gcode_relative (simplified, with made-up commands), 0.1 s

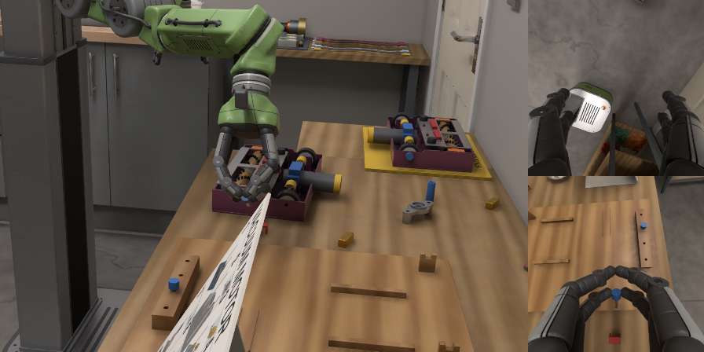R 436 -609 123, 3 -53 -85, -100 1 -4, 0, tips 18 -7 146, 18 6 145, -18 14 146, -18 -14 146. L 90 528 86, 0 0 -100, 92 39 0, 126, tips 18 74 147, 18 -74 147, -18 -74 147, -18 74 147. Base. Camera 558 -1608 524, -9 93 -35, 99 11 4

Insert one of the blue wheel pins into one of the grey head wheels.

T1 G91 G1 X10.3 Y25.7 Z-1.2 A7.0 B0.2 C-0.2 S0.0
